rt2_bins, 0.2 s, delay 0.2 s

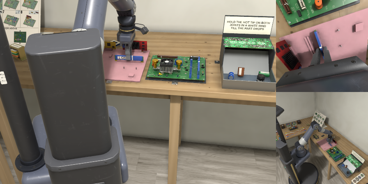R 528 -205 836, 0 0 -100, -94 34 0, 14. Base. Camera -712 -55 1469, 82 -12 -55, -17 -98 -3

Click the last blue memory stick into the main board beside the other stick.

0 128 127 127 128 128 128 255 128 128 128
